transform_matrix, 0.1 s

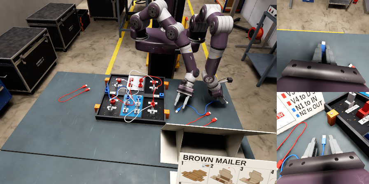R 454 89 38, 70 -32 -64, -42 -91 0, 41. L 404 361 52, 7 62 -78, 99 -16 -4, 14. Base. Camera 1189 -114 837, -72 -5 -69, -7 100 0
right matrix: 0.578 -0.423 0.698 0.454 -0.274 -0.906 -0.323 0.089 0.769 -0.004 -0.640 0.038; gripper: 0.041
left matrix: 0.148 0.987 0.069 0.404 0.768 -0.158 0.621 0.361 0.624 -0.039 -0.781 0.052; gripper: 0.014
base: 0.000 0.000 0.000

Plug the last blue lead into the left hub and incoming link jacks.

right matrix: 0.578 -0.422 0.699 0.457 -0.273 -0.907 -0.322 0.086 0.769 -0.005 -0.639 0.036
left gripper: 0.000
